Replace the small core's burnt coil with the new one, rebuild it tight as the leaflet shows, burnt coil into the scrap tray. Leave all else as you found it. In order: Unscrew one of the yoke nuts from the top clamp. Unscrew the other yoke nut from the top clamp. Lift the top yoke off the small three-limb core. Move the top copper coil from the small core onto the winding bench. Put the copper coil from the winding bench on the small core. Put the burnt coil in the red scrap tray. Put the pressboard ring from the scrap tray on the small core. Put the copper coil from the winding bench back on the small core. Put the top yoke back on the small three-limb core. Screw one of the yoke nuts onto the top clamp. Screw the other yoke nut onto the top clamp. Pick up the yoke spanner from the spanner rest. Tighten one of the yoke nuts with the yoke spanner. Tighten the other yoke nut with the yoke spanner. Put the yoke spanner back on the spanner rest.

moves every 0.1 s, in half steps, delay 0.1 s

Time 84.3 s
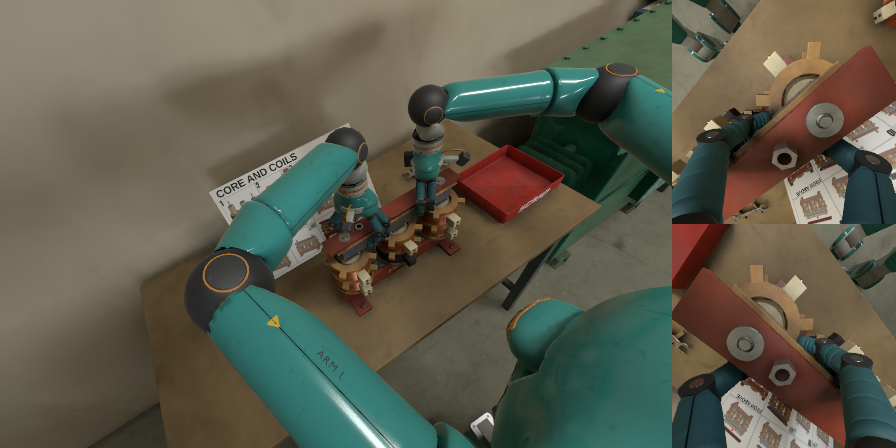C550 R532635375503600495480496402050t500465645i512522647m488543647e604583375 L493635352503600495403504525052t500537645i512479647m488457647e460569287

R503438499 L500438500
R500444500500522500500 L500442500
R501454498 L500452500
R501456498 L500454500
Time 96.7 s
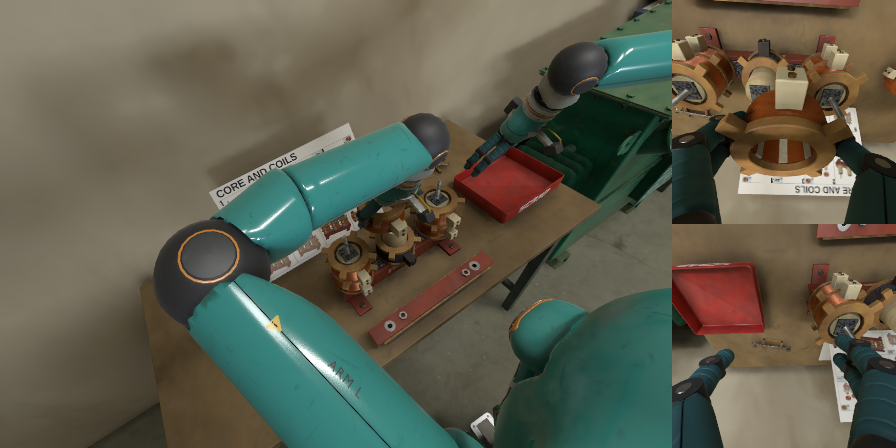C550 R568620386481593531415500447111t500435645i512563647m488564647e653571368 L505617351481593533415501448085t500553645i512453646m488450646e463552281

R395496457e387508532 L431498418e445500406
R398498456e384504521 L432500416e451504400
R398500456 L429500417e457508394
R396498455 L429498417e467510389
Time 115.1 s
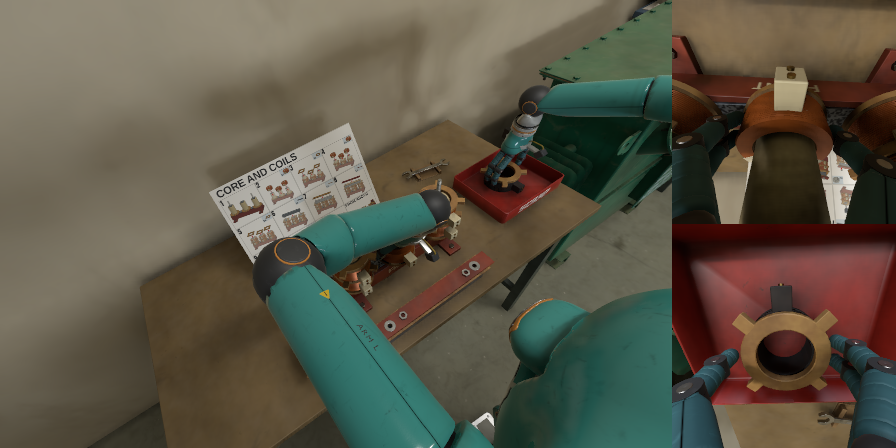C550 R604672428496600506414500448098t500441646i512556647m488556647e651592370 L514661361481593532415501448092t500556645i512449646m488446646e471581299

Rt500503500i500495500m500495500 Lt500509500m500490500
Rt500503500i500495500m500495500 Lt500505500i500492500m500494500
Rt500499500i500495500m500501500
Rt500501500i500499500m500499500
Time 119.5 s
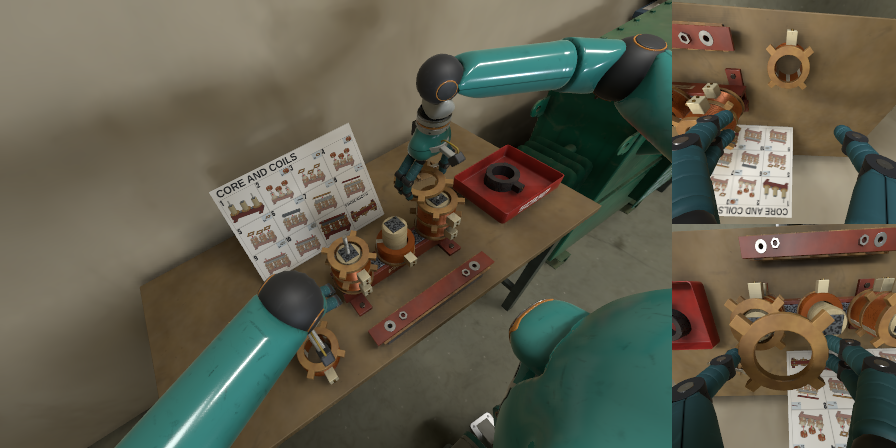C550 R528621373496600505415500447089t500445646i512550647m488552647e603572373 L463630303481593532415501447111t500565645i512437647m488436647e444563218

R438530455 L499602497
R461554472 L501600498e487530532
R484564488 L503582499
R495554497 L502558501
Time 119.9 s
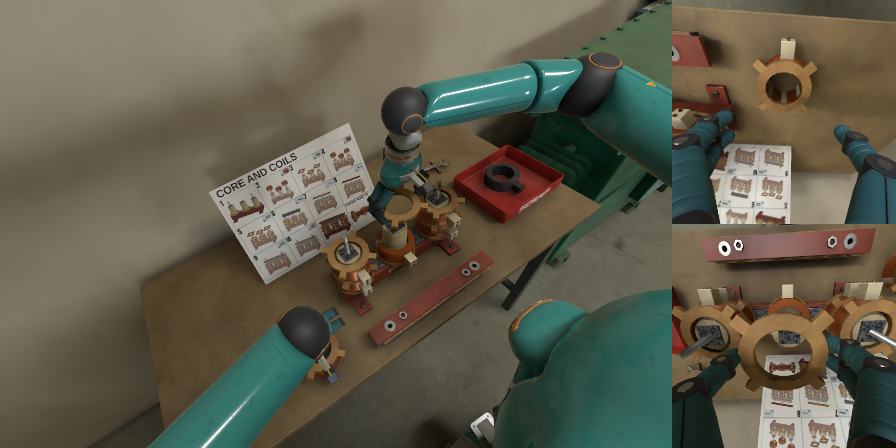C550 R514628363497600505415500447089t500445646i512550647m488552647e589575369 L462651302481593532415501447111t500565645i512437647m488436647e441570222

R501532498 L500532500
hold
R500500500
hold
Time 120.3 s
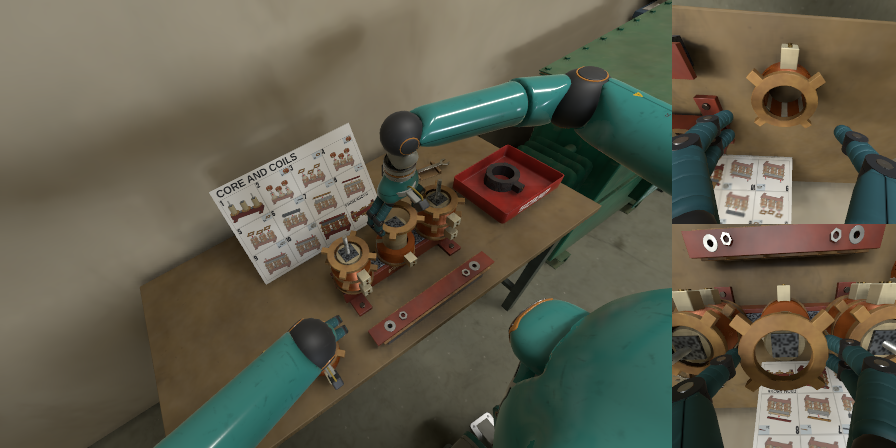C550 R513635362496600506415500447089t500445646i512550647m488552647e588579370 L462659303481593532415501447111t500565645i512437647m488436647e440573225

R500504500 L500504500
R498516499 L500526500
R496530500 L500550500
R497536501 L500566500
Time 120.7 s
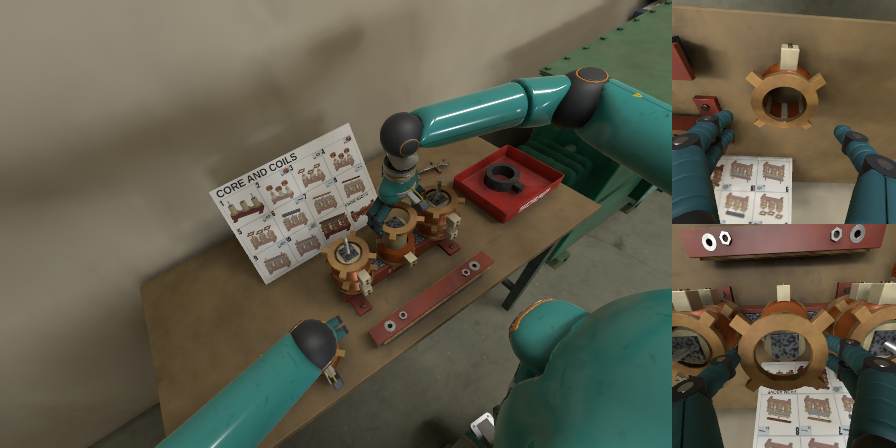C550 R513636362496600506415500447089t500445646i512550647m488552647e588580370 L462661303481593532415501447111t500565645i512437647m488436647e440574226

R498534499e500512500 L501570503502500501500
R500538500e500512500 L502566501
R500542500 L502554501
R500548500 L501532498
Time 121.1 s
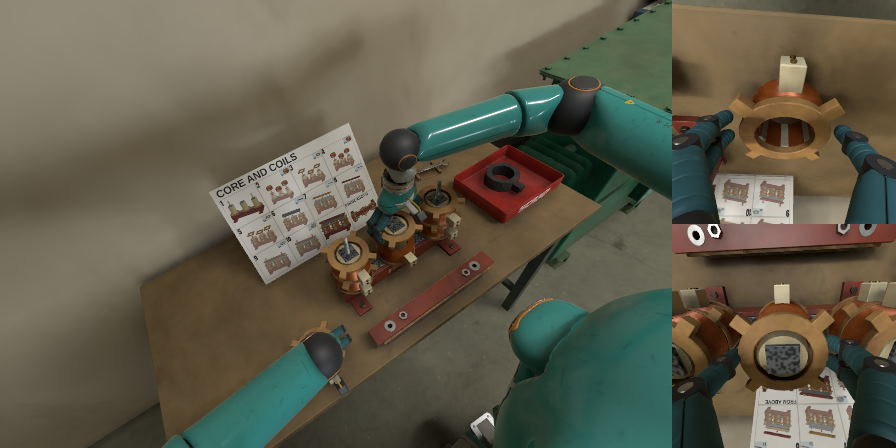C550 R513644362496600506415500447089t500445646i512550647m488552647e588584370 L462675303481593532415501447111t500565645i512437647m488436647e439582231

R500546500
R500536500 L500500500
R500526500
R500514500
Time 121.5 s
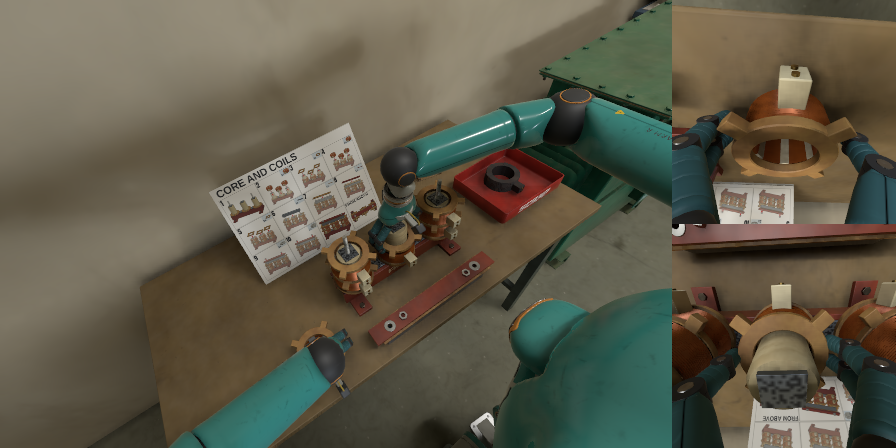C550 R513654362497600506415500448089t500445646i512550647m488552647e588589369 L463680303481593532415501447111t500565645i512437647m488436647e439585232

hold
hold
R500500500500498500500t500513500i500490500m500489500 Lt500494500i500504500m500504500
Rt500504500i500497500m500496500 Li500505500m500505500
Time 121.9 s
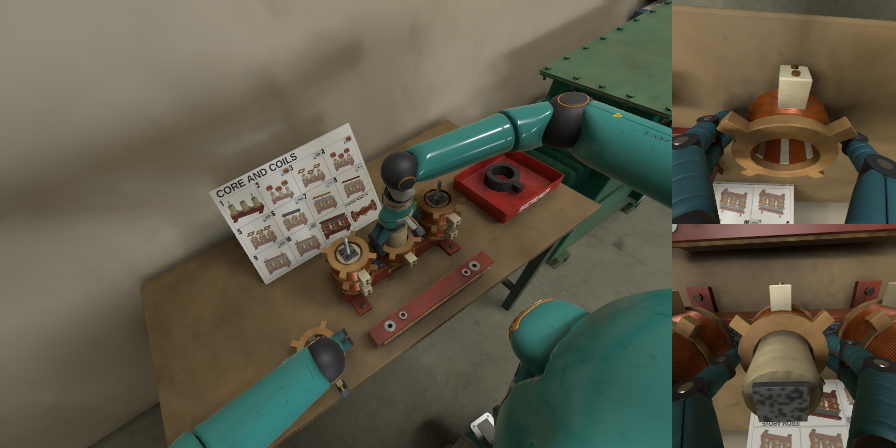C550 R513655362496600506415500448089t500445646i512550647m488552647e588590369 L462679303481593532415501447111t500565645i512437647m488436647e439585233

R500500500500500500500t500499500i500501500m500501500 Li500505500m500505500
Rt500498500i500502500m500502500 Lt500497500i500505500m500505500
Rt500497500i500503500m500503500 Li500505500m500505500
Rt500496500i500504500m500504500 Lt500498500i500505500m500505500
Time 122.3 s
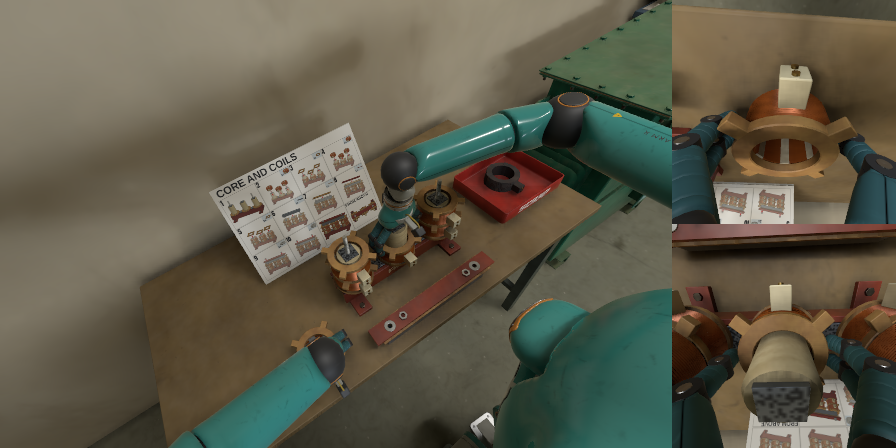C550 R513656362496600505415500447094t500442645i512552647m488554647e588590369 L463679303481593532415501447099t500559645i512443647m488442647e439585233

Rt500492500i500511500m500510500 Lt500497500i500505500m500505500
Rt500494500 Lt500502500i500505500m500505500
Rm500506500 Li500505500m500505500
Li500505500m500505500
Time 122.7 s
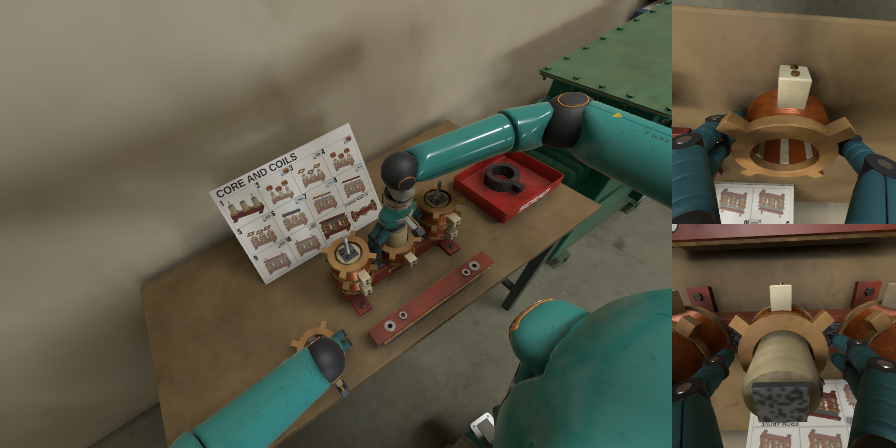C550 R513656362496600505415500447110t500435645i512562647m488563647e588590369 L462679303481593532415501447093t500559645i512449646m488448646e439585232

Rt500501500 Li500505500m500505500
Li500505500m500501500
Li500505500
Lt500494500i500501500m500501500
Lt500485501i500507500m500509500
Lt500472500i500518499m500519500
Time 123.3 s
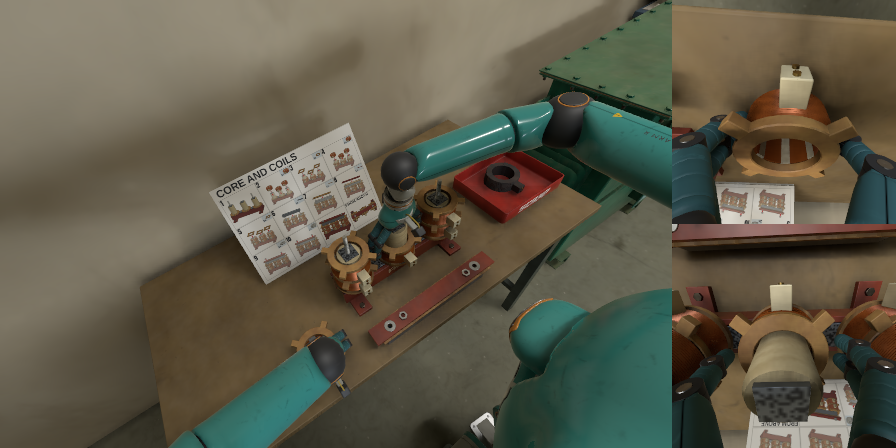C550 R513655362496600505415500447111t500436645i512563647m488563647e588590369 L463679303481593532415501447089t500558645i512453646m488450646e439585233

Lt500460496i500529496m500530497
Lt500459494i500531495m500532496
Lt500458493i500533494m500533495
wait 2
R500472500 L500496500
